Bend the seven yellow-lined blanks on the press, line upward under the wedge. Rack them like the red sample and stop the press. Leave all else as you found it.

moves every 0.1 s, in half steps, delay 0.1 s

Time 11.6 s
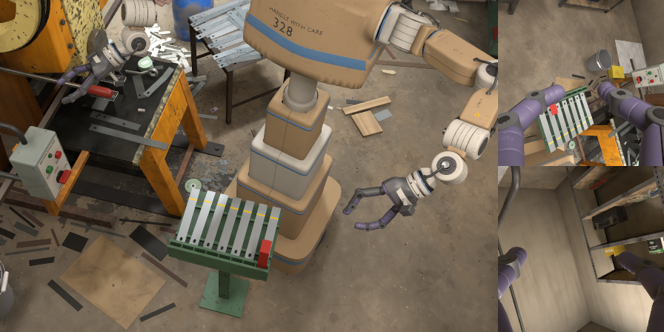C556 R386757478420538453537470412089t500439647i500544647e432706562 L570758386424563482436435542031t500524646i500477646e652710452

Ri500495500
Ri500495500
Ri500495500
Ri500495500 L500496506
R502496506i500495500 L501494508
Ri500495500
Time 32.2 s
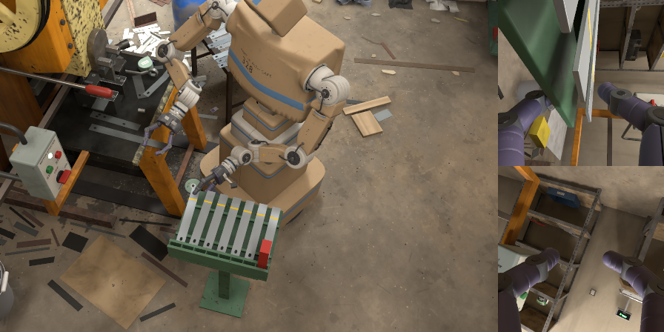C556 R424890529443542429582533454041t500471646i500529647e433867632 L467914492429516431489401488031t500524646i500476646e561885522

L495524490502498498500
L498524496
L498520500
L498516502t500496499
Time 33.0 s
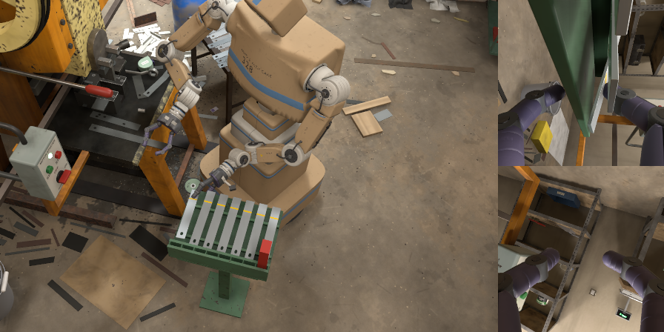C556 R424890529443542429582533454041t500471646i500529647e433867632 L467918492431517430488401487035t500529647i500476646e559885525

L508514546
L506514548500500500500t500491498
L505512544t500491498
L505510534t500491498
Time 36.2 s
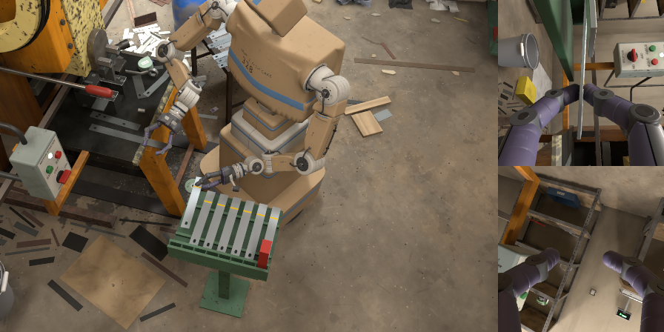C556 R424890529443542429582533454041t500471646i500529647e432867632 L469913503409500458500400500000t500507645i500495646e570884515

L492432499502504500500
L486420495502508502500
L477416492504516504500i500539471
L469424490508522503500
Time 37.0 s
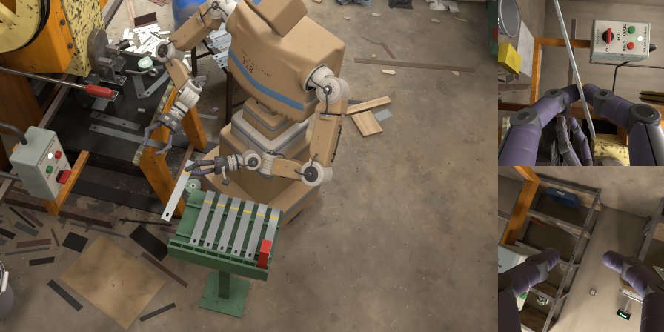C556 R424890529443542429582533454041t500471646i500529647e432867632 L459884500402501482501401488000t500508645i500495646e572868491

L456452473528518494500
L458454471531510491500
L462456471533502489500
L464458471535494487500
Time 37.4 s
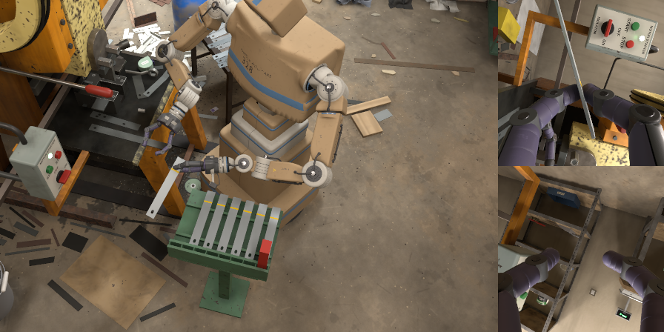C556 R423890529443542429582533454041t500471646i500529647e432867632 L452874496400507494495405471000t500507645i500495646e570856482

L466462473535490485500
L468464472535490485500
L468466472535490485500
L468464472535488485500
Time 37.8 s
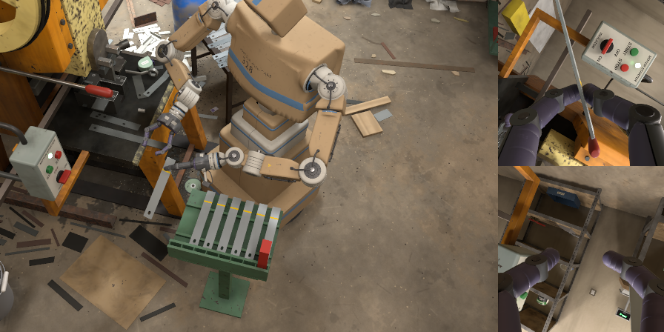C556 R423890529443542429582533454041t500471646i500529647e432867632 L444865489402520491488418444000t500507645i500495646e565848479

L468464474535488485500
L470468476535488485500
L468470478535488485500
L469470482537486487500
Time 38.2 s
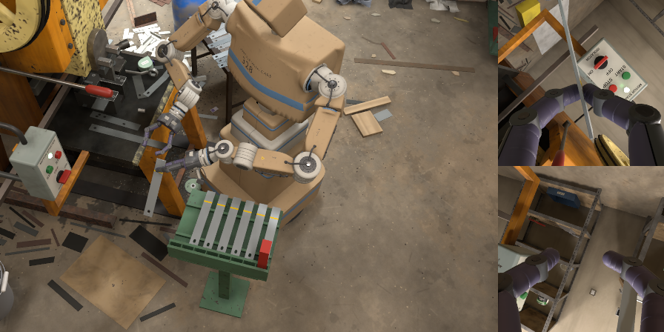C556 R423890529443542429582533454041t500471646i500529647e432867632 L439859484405531490487434426000t500507645i500495646e557840478

L471476488535486489500
L472480496535484491500
L472484504536482495500
L475490512534482497500
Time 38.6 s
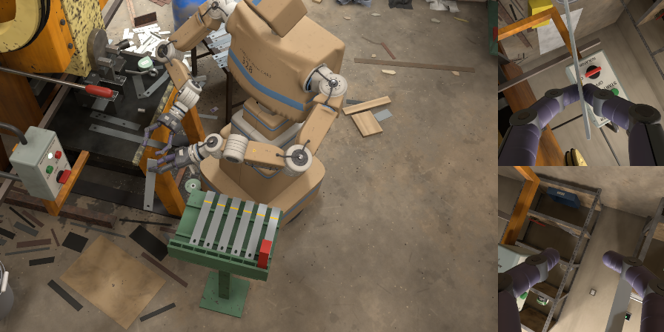C556 R423890529443542429582533454041t500471646i500529647e432867632 L433853482410542490492460409000t500507645i500495646e548833480

L478496520534480499500
L480500526532478501500
L480504530532478501500
L480506532530478502500
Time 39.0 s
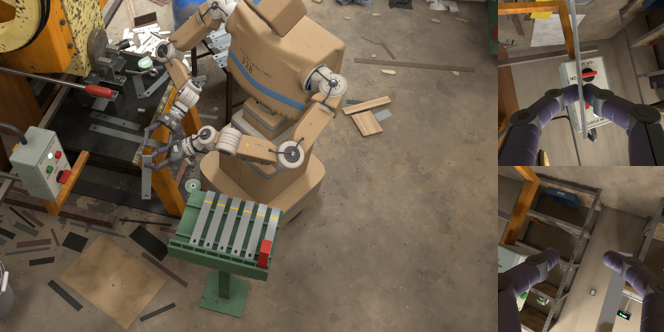C556 R423890529443542429582533454041t500471646i500529647e432867632 L429852486412545487506483402000t500507645i500495646e542833484

L479508534532476503500e491516513
L481510538532476503500
L481508538533476505500
L481508536530476504500
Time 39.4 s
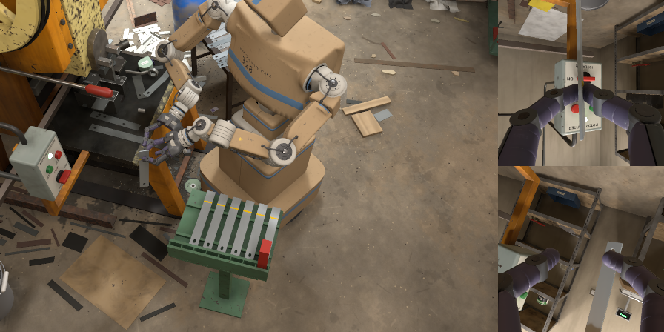C556 R423890529443542429582533454041t500471646i500529647e433867632 L425853494413546483523507403000t500507645i500495646e536836489

L481508536532476503500
L479508538532478503500
L481508536530478504500
L481506534530478504500
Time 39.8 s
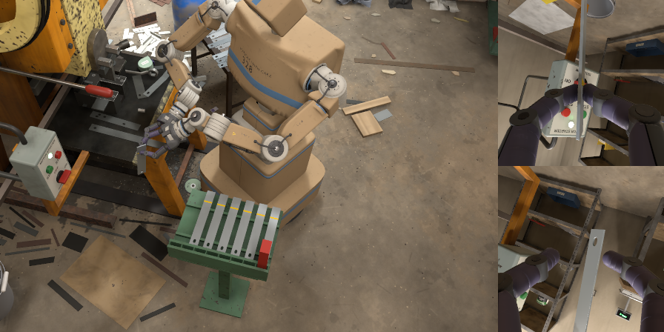C556 R423890529443542429582533454041t500471646i500529647e433867632 L423855500415548480537527411000t500507644i500495646e530839496

L482508530526480504500
L486506523520484504500
L489504517514490503500
L491504511510494501500
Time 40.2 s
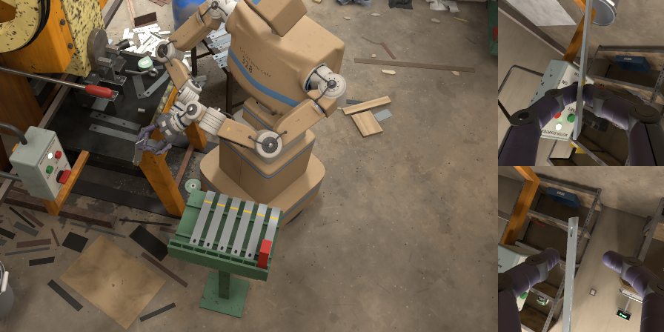C556 R423890529443542429582533454041t500471646i500529647e433867632 L420855507417550477548546425000t500507644i500494646e526842503

hold
hold
hold
hold
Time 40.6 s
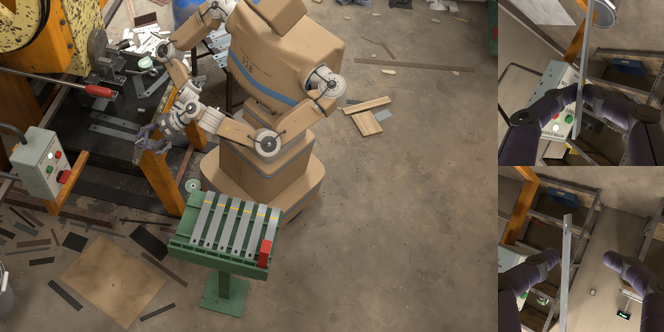C556 R423890529443542429582533454041t500471646i500529647e433867632 L419856508417551477550548428000t500507644i500494646e525842504

hold
hold
hold
hold
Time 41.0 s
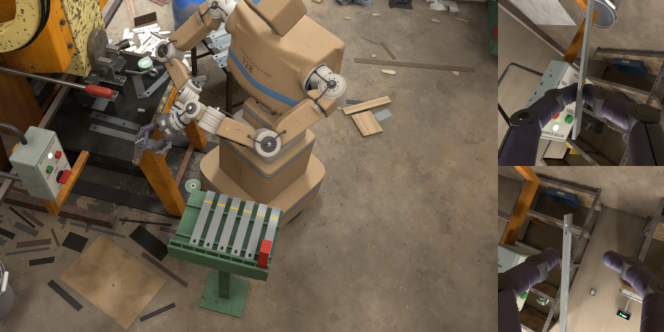C556 R423890529443542429582533454041t500471646i500529647e433867632 L419856508417551477549548427000t500507644i500494646e525842504

hold
hold
hold
hold
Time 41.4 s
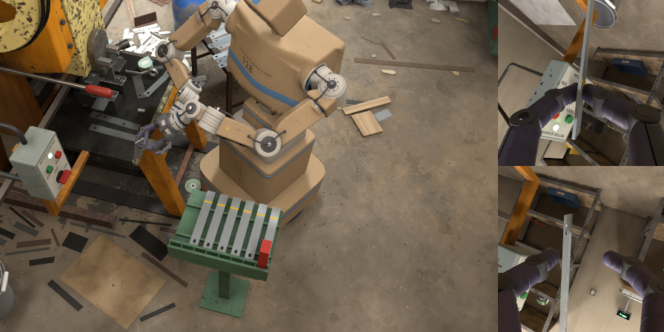C556 R423890529443542429582533454041t500471646i500529647e433867632 L419856508417551477549548427000t500507644i500494646e525842504

R487506493498504500500t500506500i500495500
R481508485496510502500
R472510478496516504500t500506500i500495500
R466512475494520504500t500506500i500495500
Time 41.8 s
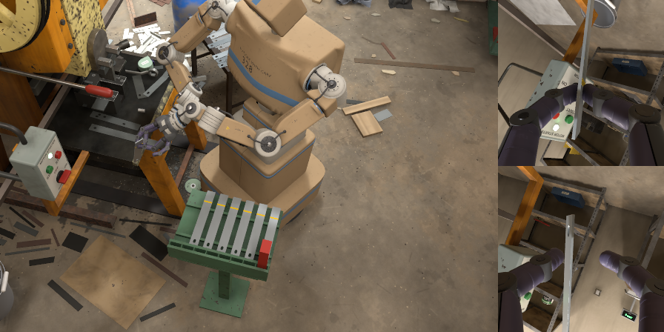C556 R421891527440540431580533450032t500476646i500525647e433867629 L419856508417551477549548427000t500507644i500494646e525842504

R464512475494518502500t500506500i500495500
R464512475496512502500t500506500i500495500
R468512478t500506500i500495500
R475512486t500506500i500495500
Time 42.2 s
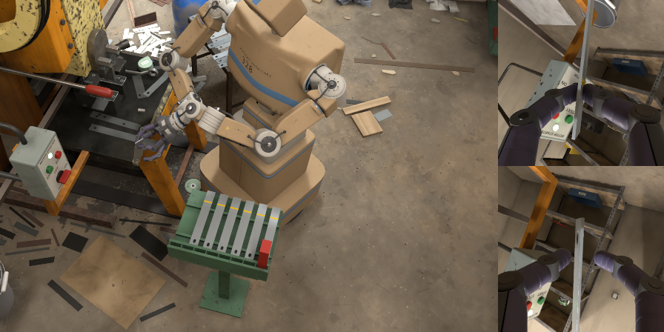C556 R414893522432536437573534440020t500483646i500520647e437868621 L419856508417551477549548427000t500507644i500494646e525842504

R481508491t500506500i500495500
R488506495t500506500i500495500
Rt500506500i500495500
Rt500506500i500495500
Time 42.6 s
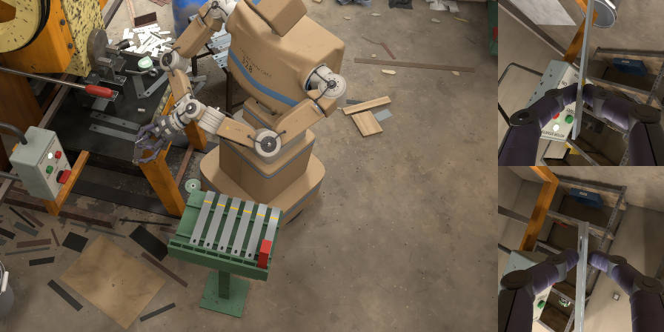C556 R412894520432536437573534440007t500491646i500514647e438869621 L419856508417551477549548427000t500507644i500494646e525842504

Ri500495500
Rt500501500i500494500
Rt500511494i500484492
Rt500522486i500469481 Lt500475484i500540469
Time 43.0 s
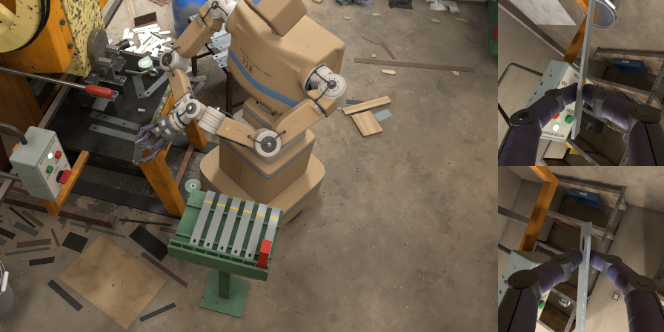C556 R412894520432536437573533440000t500494647i500510648e438869621 L419856508417551477549548427000t500507644i500494646e525842504

Rt500530479i500460470
Ri500461471
Rt500528481i500460471
hold
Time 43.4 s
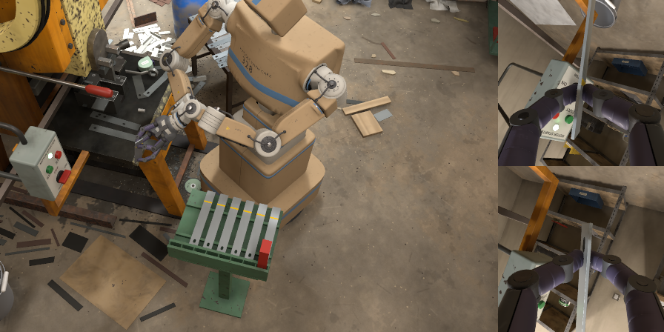C556 R412894521432536437573533440000t500497645i500509646e438869621 L419856508417551477549548427000t500507644i500494646e525842504

Rt500527482
L496504500t500484491i500527484
Lt500497499i500505498
L498502500t500502500i500499500
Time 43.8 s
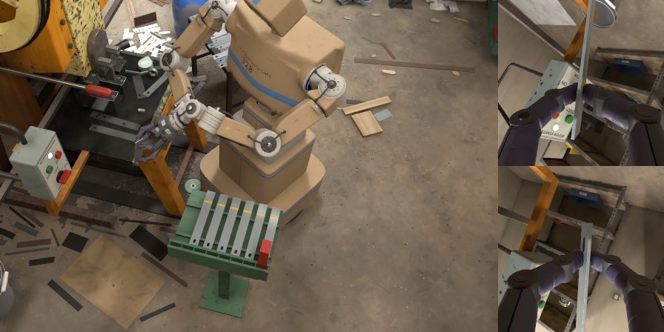C556 R412894521432536437573533440000t500496645i500509646e438869621 L419856508417551477549548427000t500507644i500494646e525842504

L502500502t500503500i500496500
R496506500 L508496503500502498500t500508500i500491500
R494514504498502498500 L517492509498504498500t500522500i500476499
R491520511496504498500 L525494512496508496500t500523501i500478500
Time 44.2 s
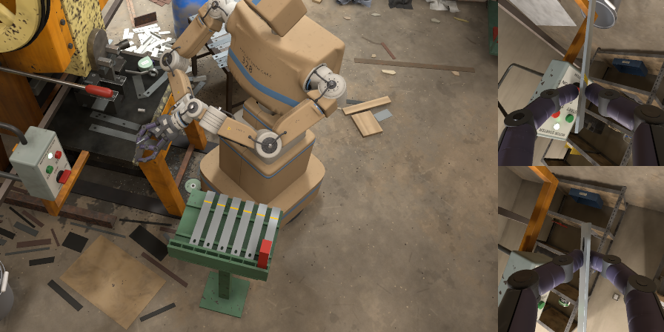C556 R412894521432536437573533440000t500497645i500509646e438869621 L422854508417551478549547427010t500514645i500488646e526843504

R485524517492506497500 L527498516493516493500t500515501i500485500
R482528526485508493500 L528502518489522491500
R479528534477512490500 L524508518487528489500t500499500
R477522538473516488500 L520516519485530487500
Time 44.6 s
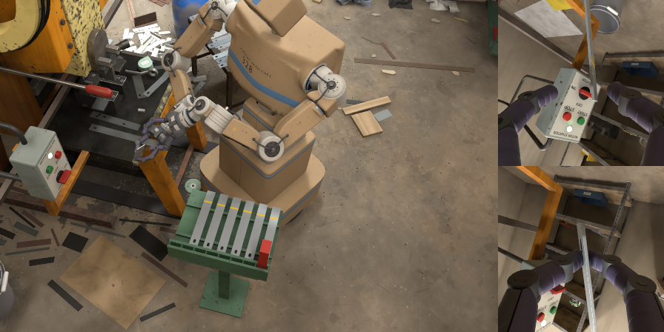C556 R409899525430534437571526434000t500497645i500509646e439871624 L428854512417553485541540418047t500533646i500470646e528845503

R477516538471520486500 L516520519485534487500
R479508538469520484500 L511520517485534487500
R479506538469520484500 L511520517483534487500
R477506540469520486500 L512520519483534487500
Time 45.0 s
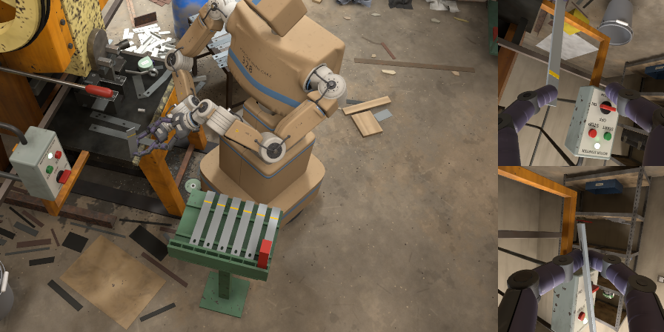C556 R405901533425528440563503422000t500497645i500509646e442875629 L433857516420559497523527407046t500532646i500469646e529844501

R477506540467520487500 L512522519483534485500e510474473
R477504538467520487500 L512520519485534485500e513464465
R477504538467520487500 L512520519485536485500e515460465
R479506538469520488500 L511520517485534487500e516462469
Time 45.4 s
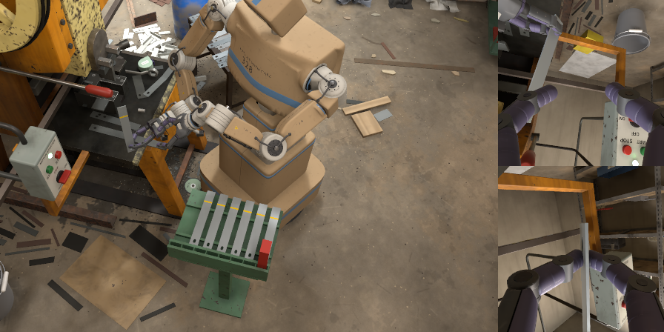C556 R401901541420523445552481416000t500496645i500509646e445878633 L436861520425566507504515401046t500532646i500469646e529838497

R477504538469520488500 L511520517483534487500e512456473
R479506536467522489500e538522499 L514520519483536487500e510454477
R477506536467522491500e550528498 L512520519485534485500e507456483
R477506538469522492500e554528498 L512520519485534485500e503462490
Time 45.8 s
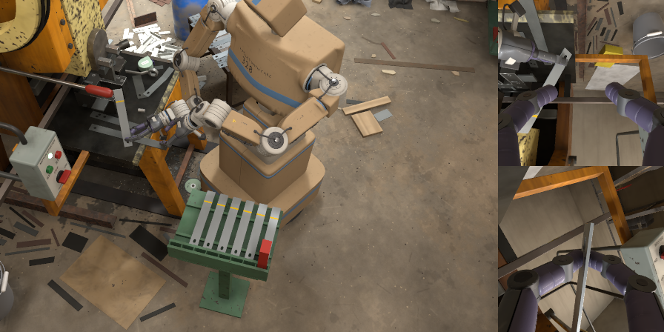C556 R397902550413517454534454418000t500496645i500509646e449881635 L440865525436575518476502403046t500532646i500469646e529828494

R477504538469522492500e554524494 L512518519483534487500e502464494
R477506538467522493500e551518490 L511518517483534487500e500470498
R477506536467522495500e547514484 L510520519485534487500e496474502
R477506538467522495500e545512480 L510518519485532487500e496474504
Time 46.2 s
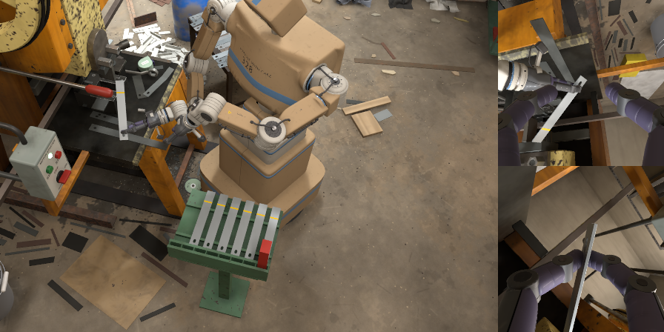C556 R393902557408513463521437426000t500496645i500509646e458885636 L443869528447582522456495410046t500532646i500469646e526820496

R477504536467522495500e544512476 L507516515487526489500e498476502
R477504536470524496500e540508473 L505512512491520493500e502482498
R477506536470524496500e534504469 L501510508494512494500e506488494
R477506536470524496500e532502469 L498506502496506496500e509492489
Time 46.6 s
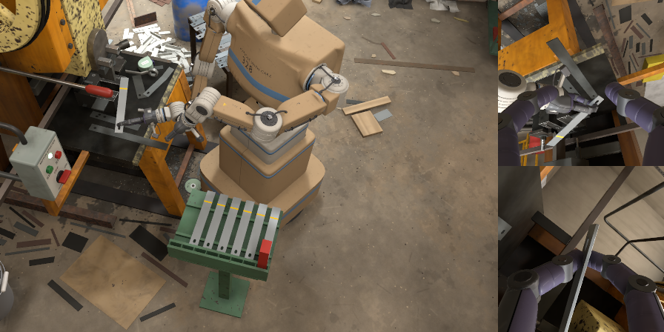C556 R388902566403509476507420441000t500496645i500509646e466888633 L446872532457587524439491421046t500532646i500469646e523814500

R477504534470522496500e530502470
R478504532472520496500 L494502500500502500500
R480504528476518496500 L494502500
R484504521482514497500
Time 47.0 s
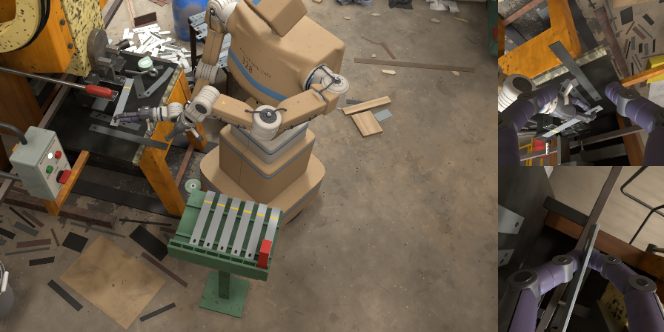C556 R383903574401508492496408462000t500496645i500509646e471888629 L447872532459588523436491424046t500532646i500469646e522813501

R489504513488510499500
R493502509494506498500
hold
hold
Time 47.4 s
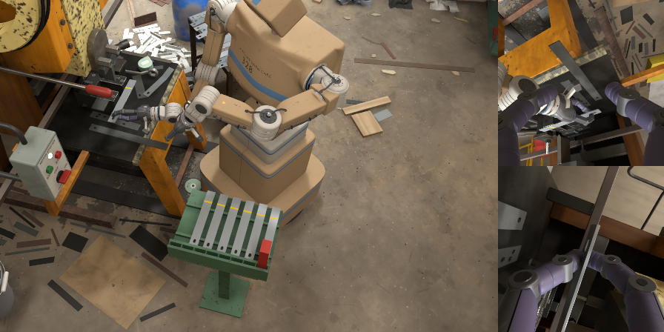C556 R381903577400508497493405471000t500496645i500509646e471887626 L447872532459588523436491424046t500532646i500469646e522813501

hold
hold
hold
hold
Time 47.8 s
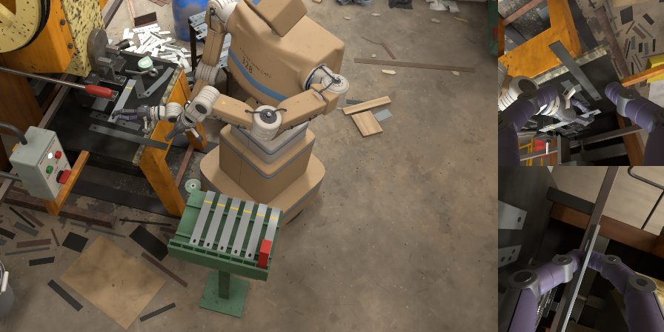C556 R381903577400508497493405470000t500496645i500509646e471887626 L447872532459588523436491424046t500532646i500469646e522813501

hold
R488506503500500500500
R475510508500500502500
R455516514500500506500
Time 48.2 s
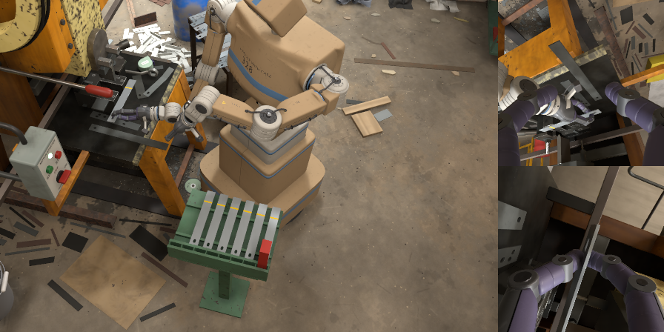C556 R380903578400508497493405471000t500496645i500509646e471887627 L447872532459588523436490424046t500532646i500469646e522813501

R441518517499498508500
R433520519498496506500
R435522521498496506500
R445522518
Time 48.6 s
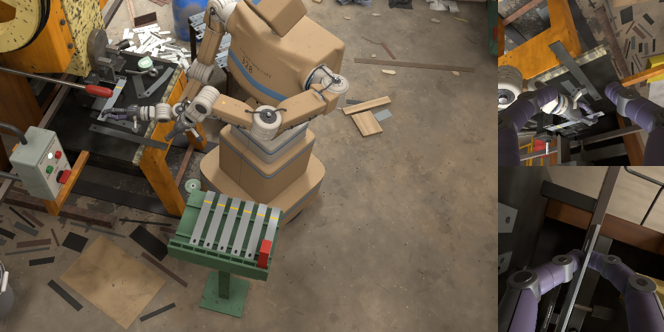C556 R368906581400503496499404472000t500496645i500509646e465886626 L447872532459588523436490424046t500532646i500469646e522813501

R455520516498498502500
R469516515498496502500
R479514516498496500500t500527482i500460470
R487510511500496500500
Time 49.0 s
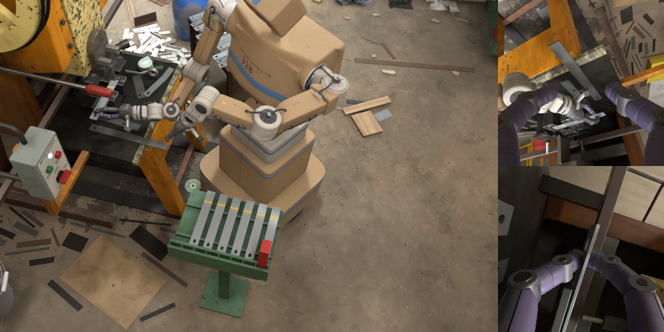C556 R360909585400500494502404474000t500496645i500509646e460884625 L447872532459588523436491424046t500532646i500469646e522813501

R493506507
R496506502500498500500
hold
hold
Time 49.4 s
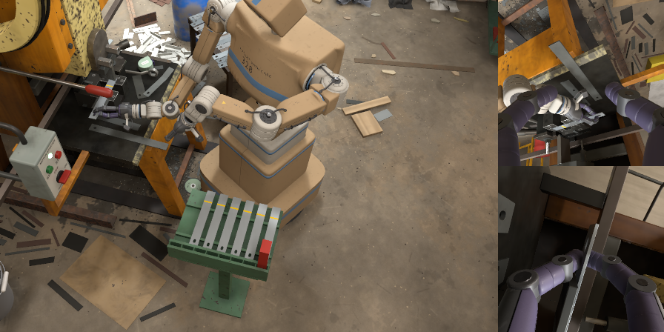C556 R359910586400500492502403475000t500496645i500509646e459884627 L447872532459588523436491424046t500532646i500469646e522813501

hold
hold
hold
R498506500
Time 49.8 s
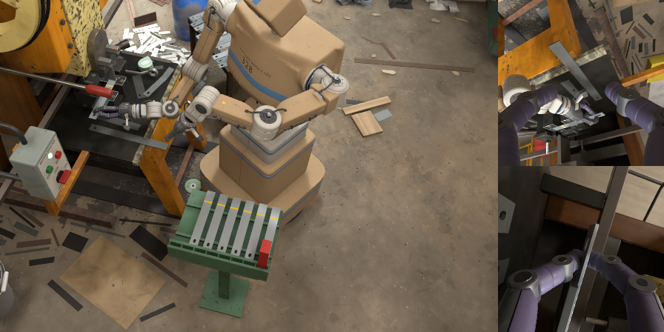C556 R359910586400500492502403475000t500496645i500509646e459884627 L447872532459588523436491424046t500532646i500469646e522813501

hold
hold
hold
Rt500525485i500463474
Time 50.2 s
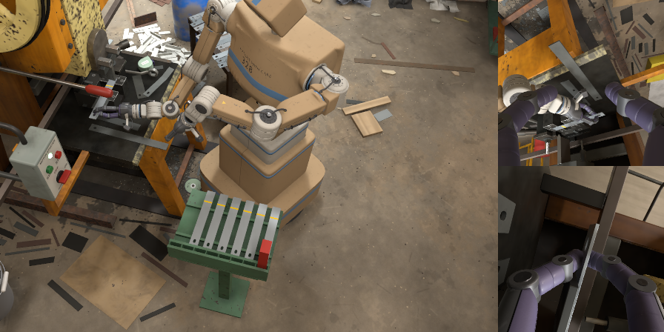C556 R360910586400500492502403475000t500496645i500509646e459884627 L447872532459588523436491424046t500532646i500469646e522813501

Rt500512494i500481491
Rt500499500i500500501
Rt500498500i500502500
Rt500496500i500504500
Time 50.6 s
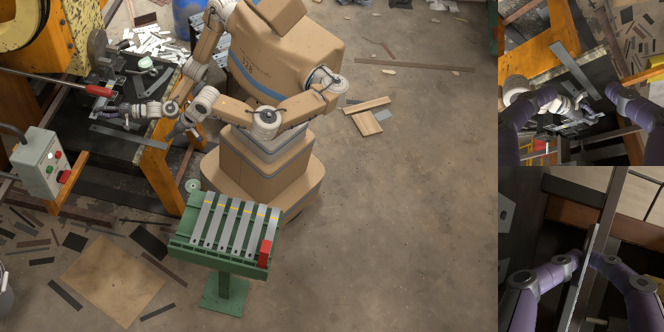C556 R360910586400500492502403474000t500494646i500510647e459884628 L447872532459588523436490424046t500532646i500469646e522813501

Rt500490499i500507499
Rt500489500i500508499
Rt500493500i500504500
Ri500500501
